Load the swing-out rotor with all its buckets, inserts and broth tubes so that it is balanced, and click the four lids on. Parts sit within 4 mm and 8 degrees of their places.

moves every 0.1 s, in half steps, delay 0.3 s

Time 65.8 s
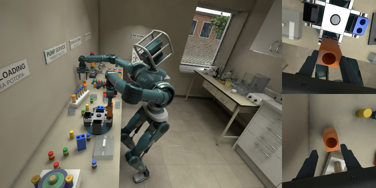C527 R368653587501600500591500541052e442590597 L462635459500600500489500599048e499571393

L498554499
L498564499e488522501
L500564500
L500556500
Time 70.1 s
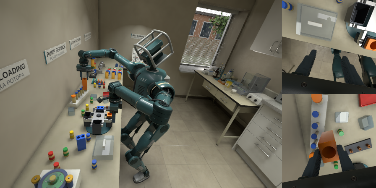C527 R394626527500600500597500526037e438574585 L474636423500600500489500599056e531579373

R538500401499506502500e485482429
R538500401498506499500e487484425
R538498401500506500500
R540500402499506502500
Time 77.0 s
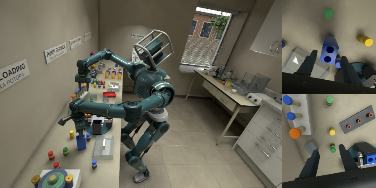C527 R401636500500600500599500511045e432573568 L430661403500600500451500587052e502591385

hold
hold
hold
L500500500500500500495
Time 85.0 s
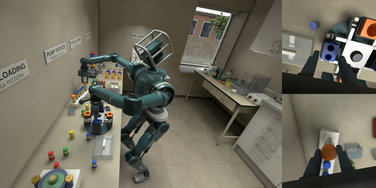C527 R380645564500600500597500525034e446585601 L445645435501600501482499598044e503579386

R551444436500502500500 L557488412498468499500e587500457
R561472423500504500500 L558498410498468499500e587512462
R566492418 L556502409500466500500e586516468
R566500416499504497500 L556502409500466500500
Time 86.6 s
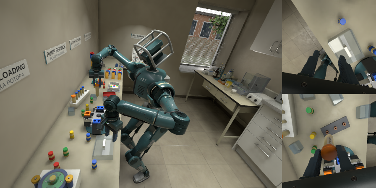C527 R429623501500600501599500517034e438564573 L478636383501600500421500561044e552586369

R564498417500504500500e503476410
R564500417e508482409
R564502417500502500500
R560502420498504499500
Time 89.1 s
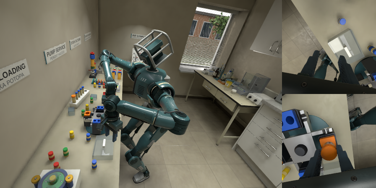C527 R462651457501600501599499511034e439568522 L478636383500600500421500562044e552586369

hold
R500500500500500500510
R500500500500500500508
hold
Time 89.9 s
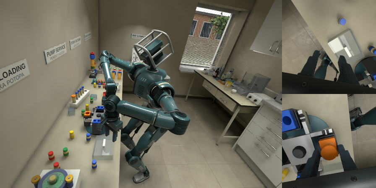C527 R462652457501600502599499512042e439568522 L478636383500600500421500562044e552586369

R455464543
R435478562
R426490571498498499500
R425498573e485502588
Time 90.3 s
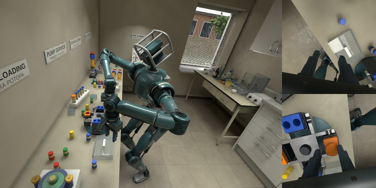C527 R458645462501600502599499512037e437565530 L478636383500600500421500562044e552586369

R425500573
R427500569
R424500570
R424502572499500502500
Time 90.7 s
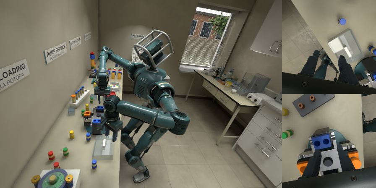C527 R441643478502600501599498512037e434565549 L478636383500600500421500562044e552586369

R424500570
R424500570e508512562
R424500570502498501500e510512558
R424500572e510516553
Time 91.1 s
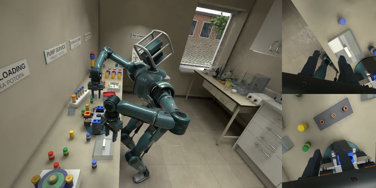C527 R424643494501600500599499512037e433570567 L478636383500600500421500562044e552586369

R424500570e511516547
R424500572499500502500e510516540
R424500570e509516533
R422500571e506516525
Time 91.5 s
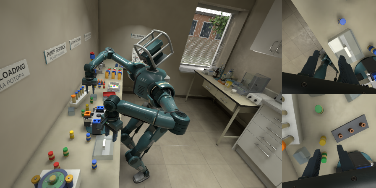C527 R407643511501600500599499513037e436573578 L478636383500600500421500562044e552586369

R422502571e506514520
R428504568
R431506567499498502500
R443510550
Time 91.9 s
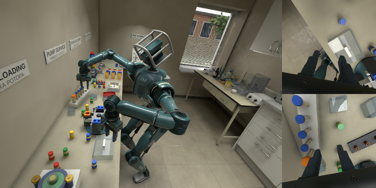C527 R390644527501600500599499513037e437576584 L478636383500600500421500562044e552586369

R465516532
R482514516
hold
R498502499
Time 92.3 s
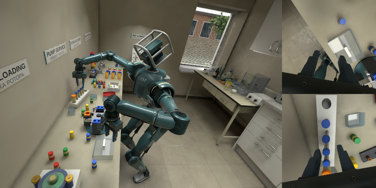C527 R378646539501600499599499514037e436580585 L478636383500600500421500562044e552586369

hold
hold
R503512504502500501500
R506526507
R505534509
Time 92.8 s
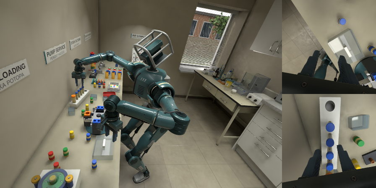C527 R377647539500600499599500514037e436581585 L478636383500600500421500562044e552586369

R502534505
R501528503
R502524501500500500480
R500516500
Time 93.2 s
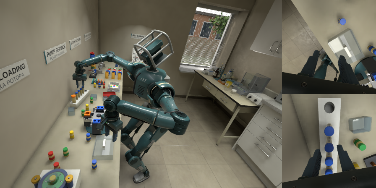C527 R378654541500600500599500514037e436583586 L478636383500600500421500562044e552586369

hold
hold
hold
R500478500
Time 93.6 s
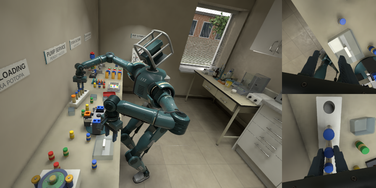C527 R378657541500600500599500514021e436584586 L478636383500600500421500562044e552586369

R500452500e504476500
R500426500
R500408500
R501400498502502501500
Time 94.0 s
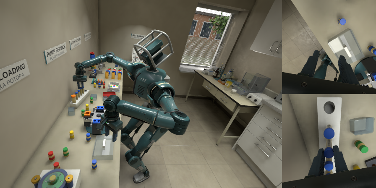C527 R378652541500600500599500514021e436582586 L477636383500600500421500562044e552586369

R505400494
R518406480
R533420463
R549448444500500500500e508466488
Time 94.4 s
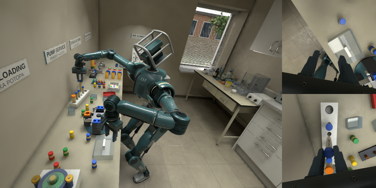C527 R379631540500600501599500513021e438575586 L478636383500600500421500562044e552586369

R562476430498502499500e506472487
R569492424e502480486
R569498424e498484481
R569500424e497482474
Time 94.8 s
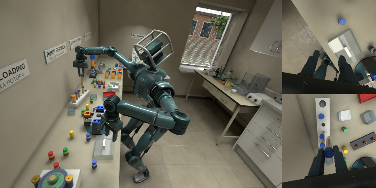C527 R389618529499600500599501513021e440568584 L478636383500600500421500562044e552586369

R567502424
R568502422
R569500424498502499500
R568500426
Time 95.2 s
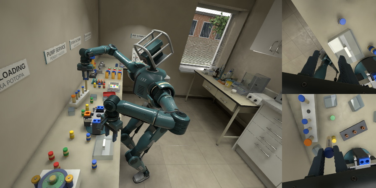C527 R404618511499600500599501513021e440564578 L478636383501600500421501562044e552586369

R569500424e499476446
R567500424e502474441
R567500425e501478436
R562504430500502500500e503482437
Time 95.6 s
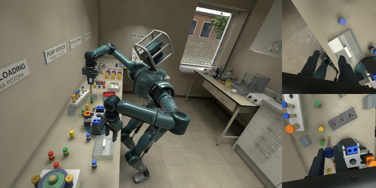C527 R419618494499600499599501512021e439559567 L478636383500600500421501562044e552586369

R556506438
R540508453
R525510470
R512506488
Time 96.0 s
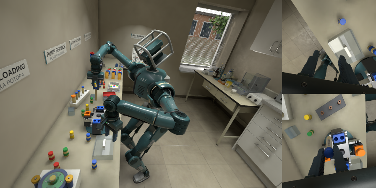C527 R433619478499600500599501511021e439555553 L478636383500600500421500562044e552586369

R504502497
hold
hold
R499520502
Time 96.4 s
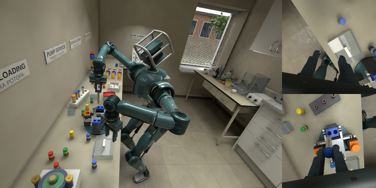C527 R437620474499600499599501511021e439555549 L478636383500600500421500562044e552586369

R500540504
R499544506499500497500
R498538504
R499538502
R501540498
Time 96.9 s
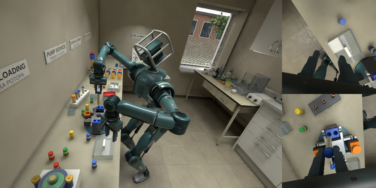C527 R437626475499600499599501511021e438558550 L478636383500600500421500562044e552586369

R501552498e493514488
R500564500
R502566501
R502560501
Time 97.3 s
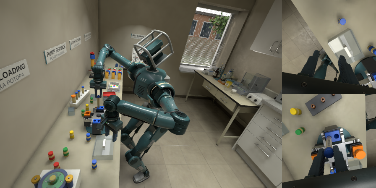C527 R437635475500600499599500511021e436561548 L478636383500600500421500562044e552586369

R500544500
R500526500
R500512500
hold
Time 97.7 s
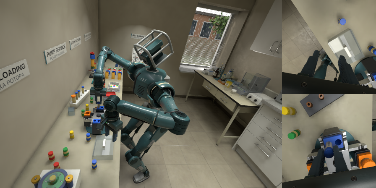C527 R437649475500600499599500511021e433567545 L478636383500600500421500562044e552586369

hold
hold
hold
R500498500
hold
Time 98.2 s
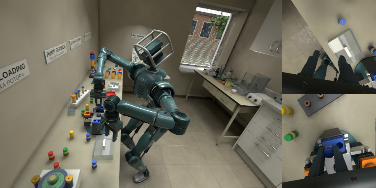C527 R437651475500600499599500511021e433568545 L478636383500600500421500562044e552586369

hold
hold
R500500500500500500510
R500500500500500500508
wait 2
R500488500
R497468501
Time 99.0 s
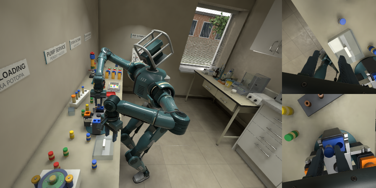C527 R437651475500600499599500511029e433568545 L478636383500600500421500562044e552586369

R481458513500502500508
R454462531500504500500
R436476547500504500500e501496549
R423488554500506500500
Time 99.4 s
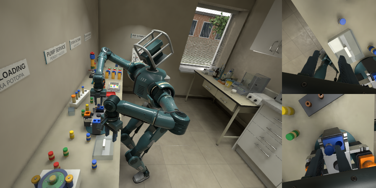C527 R436646475500600499599500511029e434565548 L478636383500600500421500562044e552586369

R420496557500506500500
R420500557502506501500
R420500557502506501500
R420500557500506500500
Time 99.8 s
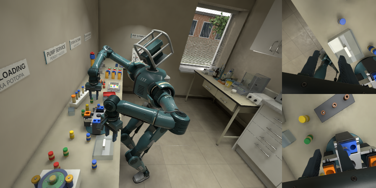C527 R421642486500600499600500507037e433567559 L478636383500600500421500562044e552586369

R420500557500504500500
R420500557502504501500e500512518
R420500557502506501500e500510513
R418500556501506503500e498514510
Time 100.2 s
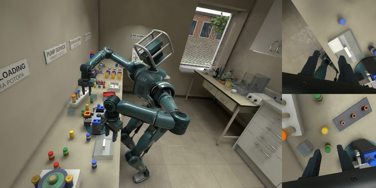C527 R404642499501600499600499502037e433571567 L478636383500600500421500562044e552586369

R423506554502506501500e496518505
R430512549500504500500e493520497
R445516536499504502500
R467520522
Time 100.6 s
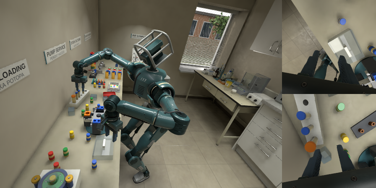C527 R386642512500600500600500498037e432574569 L478635383500600500421500562044e552586369

R487516509
R496510503
hold
hold
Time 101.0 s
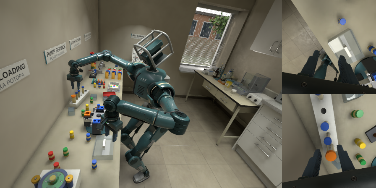C527 R376646519500600500600500496037e431578569 L478636383500600500421500562044e552586369

R502512501
R505526504500502500500
R504534506
R502534505
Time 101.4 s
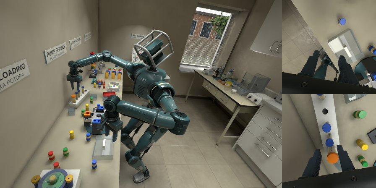C527 R376647520500600500600500496037e431578569 L478636383500600500421500562044e552586369

R501530503
R502524501500500500480
R500516500
R500508500
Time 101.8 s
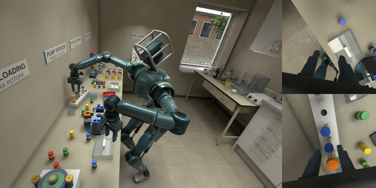C527 R376654521500600500600500495037e430581570 L478636383500600500421500562044e552586369

hold
R500500500
hold
hold
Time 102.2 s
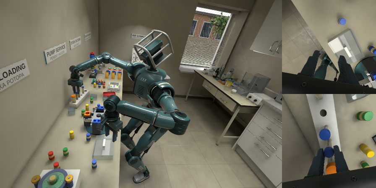C527 R376657521500600500600500495021e430582569 L478636383500600500421500562044e552586369

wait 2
R500476500
R500450500
R500426500
R500410500
R501400498502500501500
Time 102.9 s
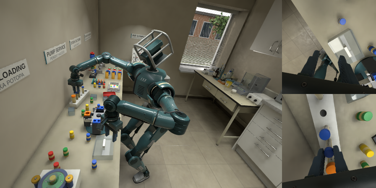C527 R376653521500600500600500495021e431580570 L477636383500600500421500562044e552586369

R503398495e512454488
R514406480500498500500
R528418465500496500500
R546442445
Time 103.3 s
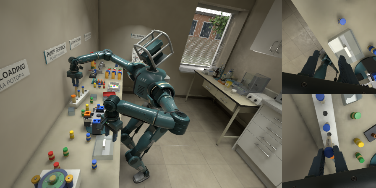C527 R377633521500600500600500495021e433571570 L478636383500600500421500562044e552586369

R560468431500496500500
R566488423500494500500
R566498423e504480469
R566502423498496499500e505478462
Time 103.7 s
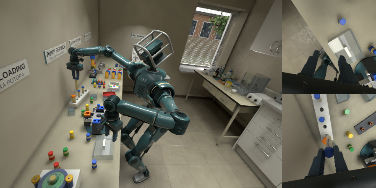C527 R384617511499600500600501497021e436564566 L478636383500600500421500562044e552586369

R568502422
R566502421500496500500
R566500421500496500500
R566502423500496500500
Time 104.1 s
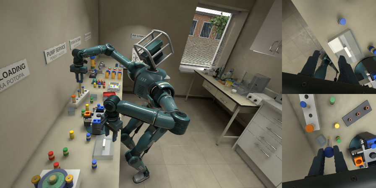C527 R399617493499600500600501501021e437560558 L478636383500600500421500562044e552586369

R566500423498496499500
R566500423498496499500
R566500423500496500500e518488433
R564500422500496500500e522488431
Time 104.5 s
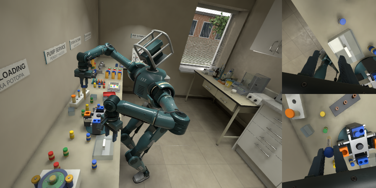C527 R414617476499600500600501504021e438558546 L478636383500600500421500562044e552586369

R565500420497496501500
R564502422497496501500
R564502422500496500500
R562502425500496500500
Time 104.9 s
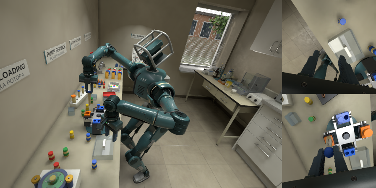C527 R428617458499600500600501507021e442556531 L478635383500600500421500562044e552586369

R553504435499496502500
R540508453
R525510472
R510506487
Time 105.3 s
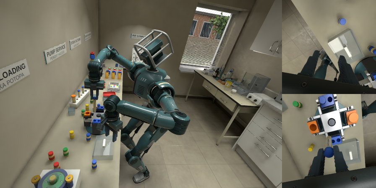C527 R442617441499600500599501510021e448558515 L478636383500600500421500562044e552586369

hold
hold
hold
hold
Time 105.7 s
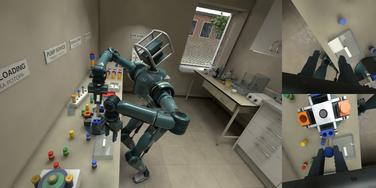C527 R447619436498600499599502511021e450559511 L478636383500600500421500562044e552586369

R502520501501498498500
R503542504
R505548504500500496500e492514498
R504544502
R502542501
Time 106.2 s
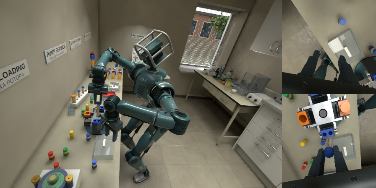C527 R447622436499600499599501512021e449561511 L478636383500600500421500562044e552586369

R502542501
R502552501
R500564500
R500568500
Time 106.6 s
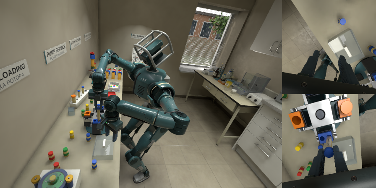C527 R448632436501600499599499511021e447564511 L478636383500600500421500562044e552586369

R502562501
R502548501
R500530500
R500514500
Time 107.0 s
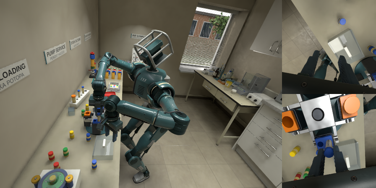C527 R448645436501600499599499511021e445570509 L478636383500600500421500562044e552586369

hold
hold
R500502500501500498510
R500502500501500498508
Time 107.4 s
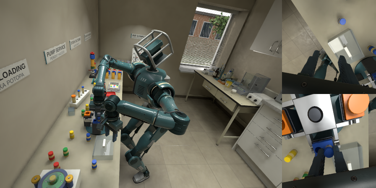C527 R448651436500600499599500511021e445572508 L478635383500600500421500562044e552586369

hold
hold
R499486502
R497464505
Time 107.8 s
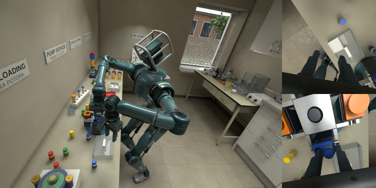C527 R448651436501600499599499511029e445573508 L478636383500600500421500562044e552586369

R486456524500498500508
R464464558500494500500
R449480580500494500500e470472577
R444492591500494500500e469478583
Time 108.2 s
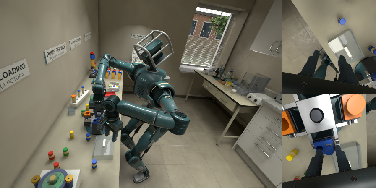C527 R447645439501600499599499512032e444569511 L478636383500600500421500562044e552586369

R445498591503494499500e470488586
R445500591503494499500e475494585
R445502591500492500500e481498586
R445500591500492500500
